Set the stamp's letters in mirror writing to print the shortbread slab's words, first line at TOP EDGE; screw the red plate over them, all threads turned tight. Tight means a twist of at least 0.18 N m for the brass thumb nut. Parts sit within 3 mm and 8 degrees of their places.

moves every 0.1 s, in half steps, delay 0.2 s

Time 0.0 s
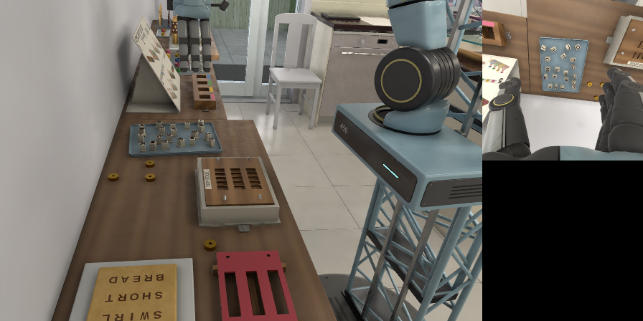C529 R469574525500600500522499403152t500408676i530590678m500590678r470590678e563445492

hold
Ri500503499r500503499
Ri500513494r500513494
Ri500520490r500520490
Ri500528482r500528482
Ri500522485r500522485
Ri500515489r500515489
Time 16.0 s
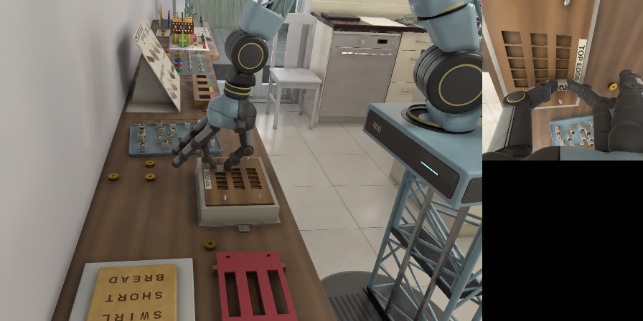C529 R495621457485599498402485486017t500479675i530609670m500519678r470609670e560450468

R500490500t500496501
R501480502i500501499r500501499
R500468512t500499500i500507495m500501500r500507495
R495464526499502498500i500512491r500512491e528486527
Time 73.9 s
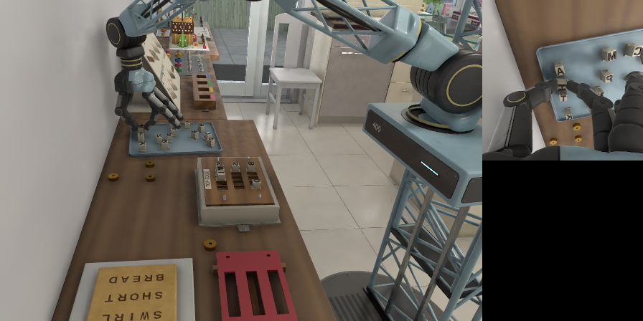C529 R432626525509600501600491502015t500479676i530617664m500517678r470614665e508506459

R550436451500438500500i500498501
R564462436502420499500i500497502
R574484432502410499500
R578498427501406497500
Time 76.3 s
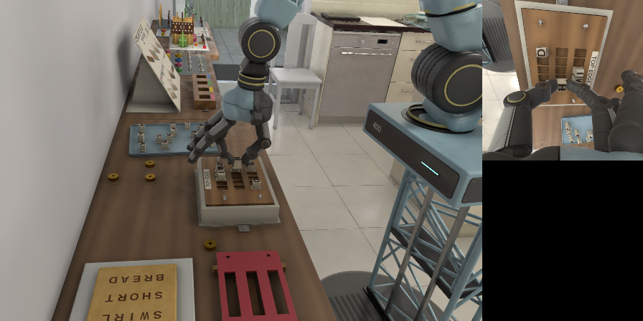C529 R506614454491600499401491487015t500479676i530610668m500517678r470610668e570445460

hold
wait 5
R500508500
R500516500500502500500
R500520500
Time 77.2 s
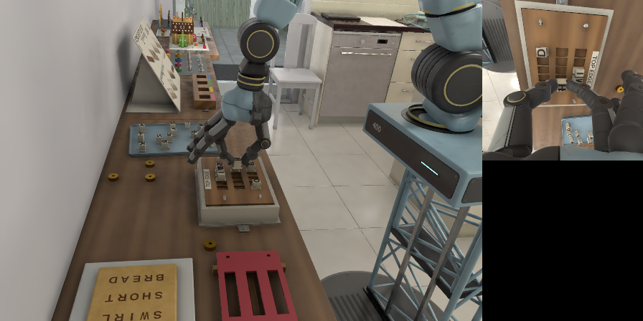C529 R506614454492600498401492487015t500479676i530610668m500517678r470610668e569445460

R500516500
R500512500
R500510500
R501508502
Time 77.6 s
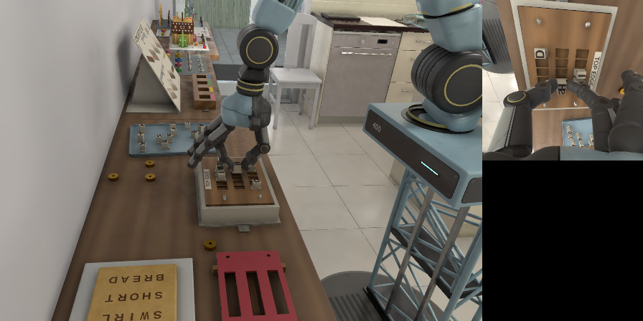C529 R506618454492600498401492488015t500479676i530610668m500517678r470610668e566446460

R499506503
R499504503
R500504500
hold
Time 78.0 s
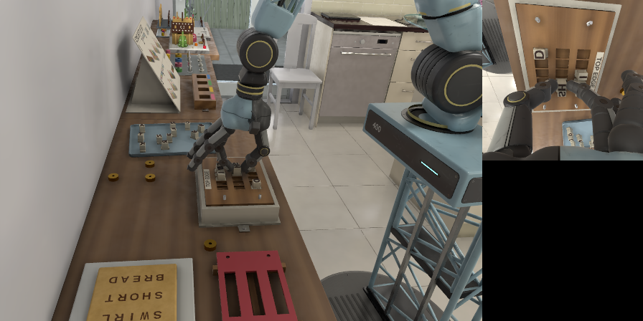C529 R505620454492600498401492488015t500479676i530610668m500517678r470610668e564447460

hold
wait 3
R500502500t500502499m500498499
R500506500t500499500m500499500
Rm500501500
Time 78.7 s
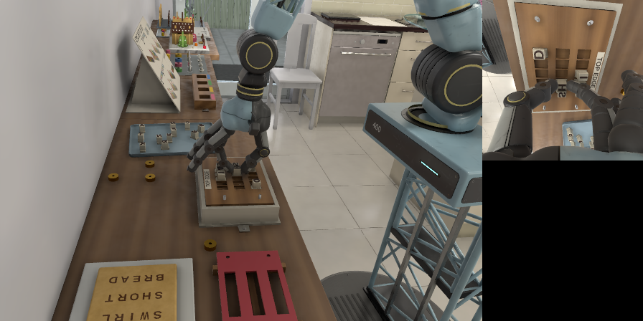C529 R506620454492600498401492488015t500479676i530610668m500517678r470610668e564447460

Rt500499500m500501500
Rt500499500m500502500
R503500501t500498500m500502500
Rt500497500m500504500
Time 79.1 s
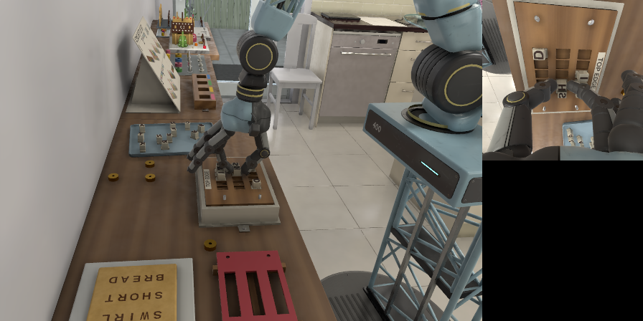C529 R506621454492600498401492488017t500478676i530610668m500517678r470610668e563448460

R500496500m500505500
R500488500t500499500
R498478501t500501500
R492468510500494500500t500501500i500503498r500503498
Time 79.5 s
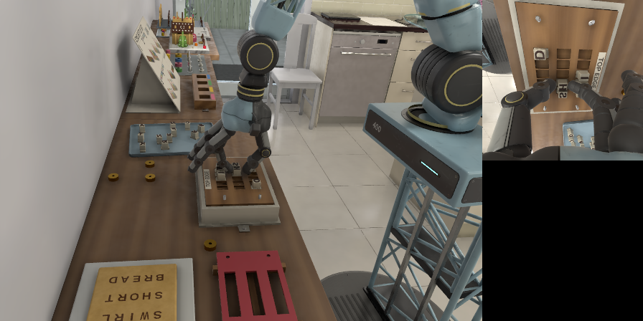C529 R506620454492600498401492488023t500475676i530610668m500522678r470610668e564447460

R479466520500486500500i500508494r500508494
R461478540500474500500i500510493r500511492
R444492557500464500500i500509493m500499500r500510492
R431500572500456500500i500507495r500507494
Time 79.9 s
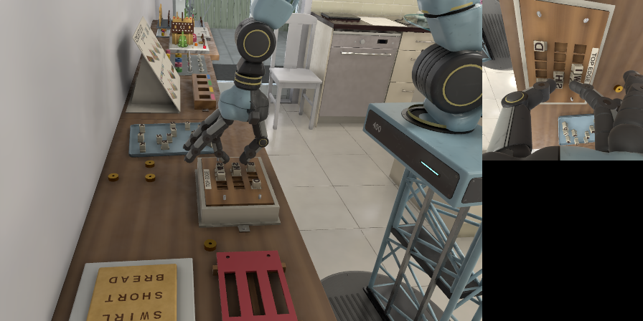C529 R503614457492600498402492481024t500476676i530615665m500523678r470615665e568445462

R425500578498450501500i500505496r500504496
R422500580498446501500
R414500587501444502500
R409500592501440502500r500501499e461546594
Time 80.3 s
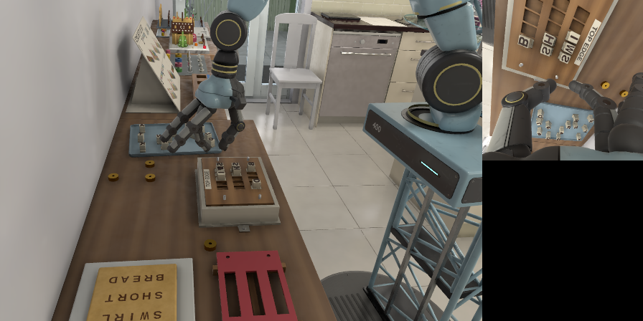C529 R489614471493600495414491450023t500476676i530624658m500522678r470623658e562449475

R405498594499438503500
R407500598499438503500
R407500593499440503500
R406500592498440501500
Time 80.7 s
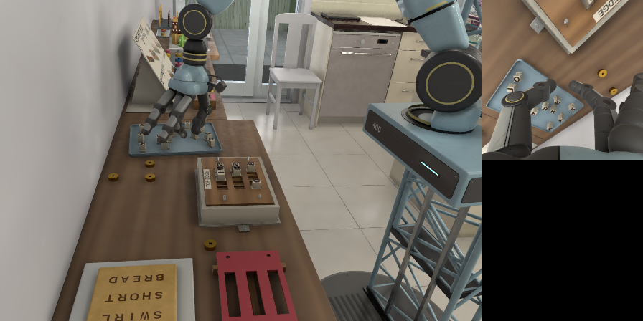C529 R470613490495600491443490418023t500476676i530624657m500522678r470624657e554459494

R405500594498438501500
R408506595499438503500
R409514590501440502500
R413526585501444502500
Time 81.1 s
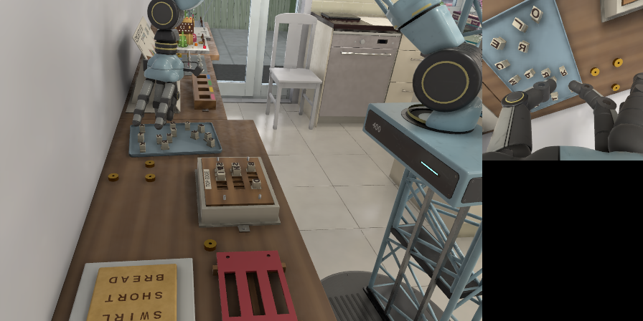C529 R451614510499599488484488402023t500476676i530624657m500522678r470624657e546473512

R420544576501450502500
R436554564501458502500
R458542539501472502500
R480524517501486502500
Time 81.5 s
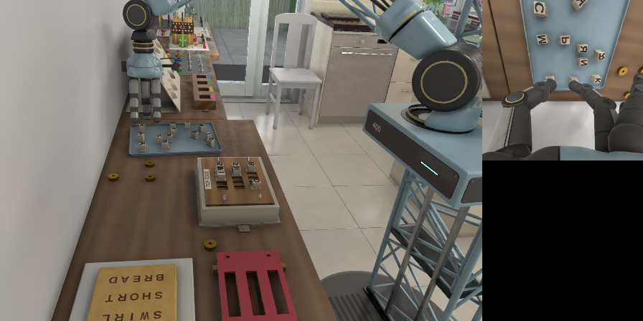C529 R434620528504599488523488403023t500476676i530624657m500522678r470624657e535494524

R493508504
hold
hold
hold
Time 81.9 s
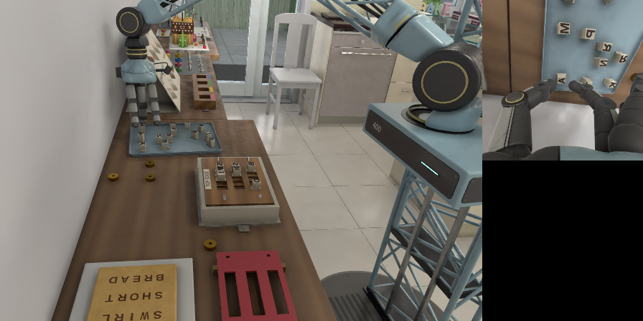C529 R430625532504599489532488406023t500476676i530624657m500522678r470624657e530504527

hold
hold
hold
R501508497
R501520497
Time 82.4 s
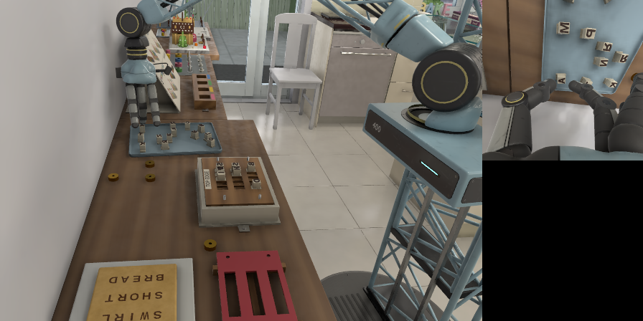C529 R430625532504599489532488406023t500476676i530624657m500522678r470624657e530504526

R499526498500502500500
R500524500
R500518500
R500514500
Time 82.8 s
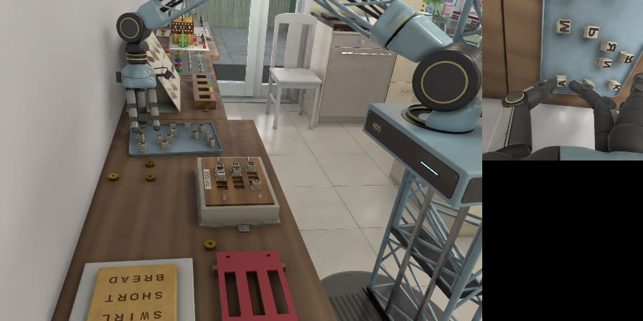C529 R430629531504599489531488406023t500476676i530624657m500522678r470624657e529506527

hold
hold
hold
hold
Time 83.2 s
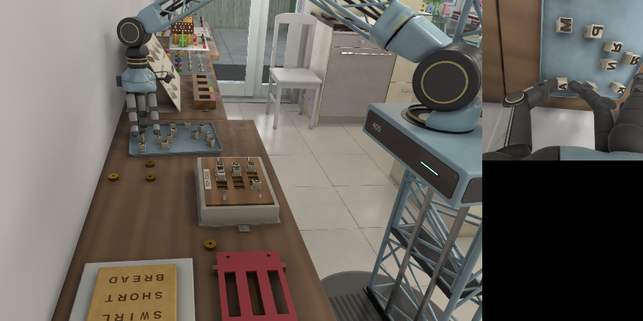C529 R430631531504599489531488406023t500476676i530624657m500522678r470624657e528507527

Rt500502500m500499500
Rt500505500m500495500
hold
Rt500501500m500498500
Rt500504499i500496503m500494498r500496504
Ri500493506r500494505
R500498500i500492506r500493506
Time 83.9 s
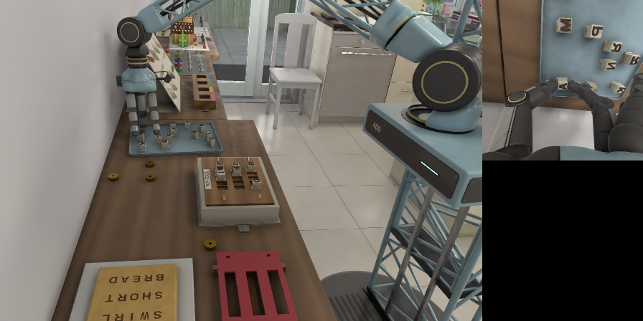C529 R430631531504599489531488406016t500479676i530624657m500519678r470624657e528507527

R500488500t500504499i500492506r500492506
R501472497i500492506r500492506
R508444490500496500500i500493505r500492506
R521422480500490500500i500493505r500492505
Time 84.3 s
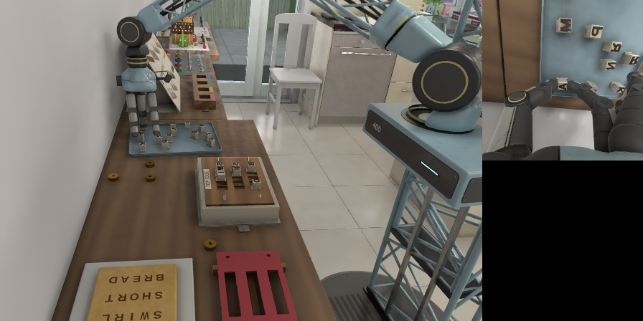C529 R430631531504599489531488406015t500480676i530616664m500518678r470618663e528507527

R545422459500480500500i500494504r500494504
R568438435500470500500
R585466416499462498500
R594486408499458498500r500498501
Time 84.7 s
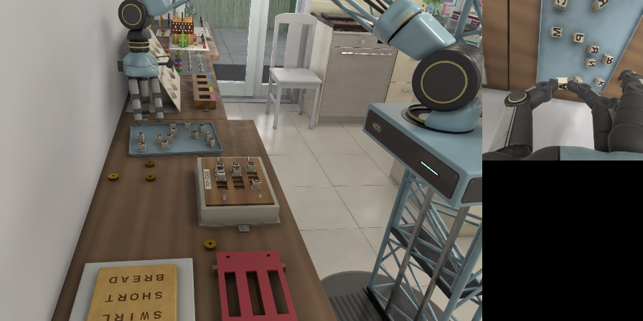C529 R436616526504599490541489409014t500480676i530607670m500518678r470608670e537491524

R597500404499454498500e545444489
R598502403499454498500
R598502403498454497500
R598500403498456497500
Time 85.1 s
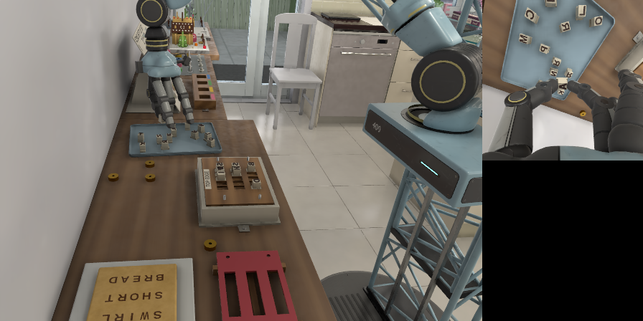C529 R452613509507599491563489423014t500480676i530606671m500518678r470605671e545480521

R598500403501456497500
R598500403499454498500
R597500402499454498500
R598502403498456497500
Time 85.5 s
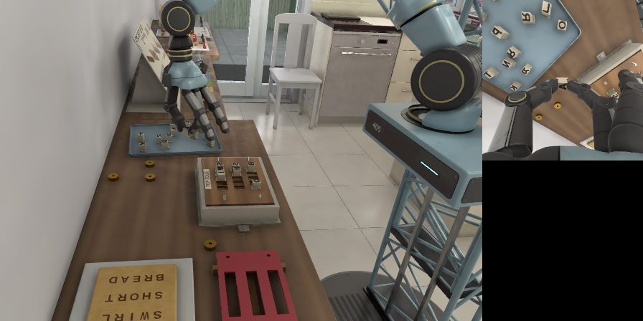C529 R473613489510599494584489447014t500480676i530606671m500518678r470605671e553470516

R598502403501456497500
R598500403499456498500
R597500404499456498500
R593500411498458497500e509480469
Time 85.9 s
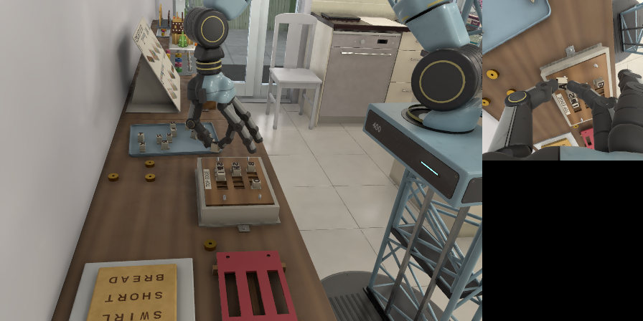C529 R493613469511599498597488477014t500480676i530606671m500518678r470605671e558462508

R577504423499464498500e501488474
R558506442499474498500e497494479
R533506469499484498500
R513506487
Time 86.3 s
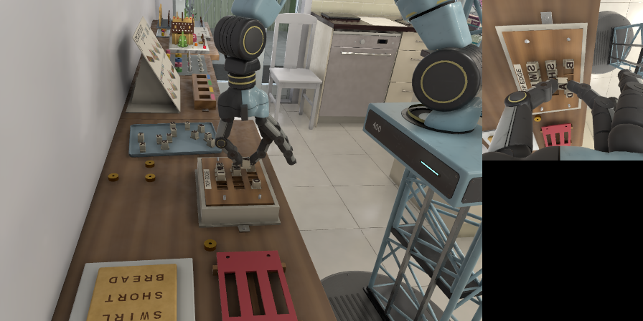C529 R513613449512599502599488509014t500480676i530606671m500518678r470605671e560456499

R502504496
hold
hold
hold
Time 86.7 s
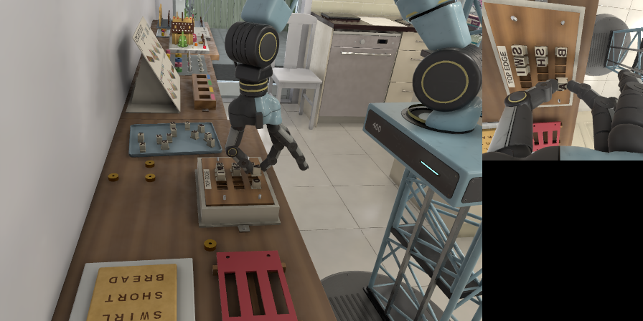C529 R516614446512599502598488513014t500480676i530606671m500518678r470605671e559456498

hold
hold
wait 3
R498508501
R498518501
